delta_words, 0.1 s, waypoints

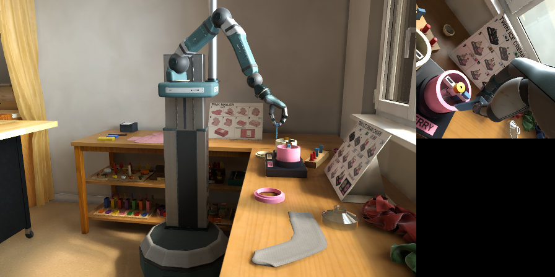R 331 224 1547, -4 97 -23, 97 -2 -25, 7, tips 15 35 124, 20 56 126, 4 58 125. Base. Camera 1224, 0 19 98, 100 1 0

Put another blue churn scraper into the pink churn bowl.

R right 63 down 3 away 26 ccw 4 tipright 1 close 7t502516494i500490496m500496498 B500500500
